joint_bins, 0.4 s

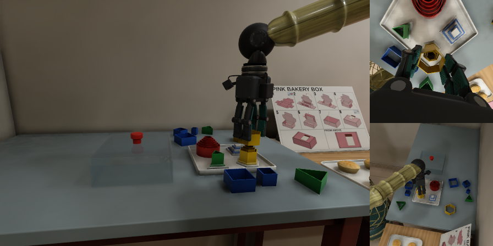R joints 141 50 40 119 -66 -71 39, 627 -275 100, 0 -1 -100, 21 -98 1, 54. Torso joints 522. Camera 234 107 233, 88 -42 -21, -42 -91 1

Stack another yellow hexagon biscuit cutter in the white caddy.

121 126 122 131 120 139 131 116 128
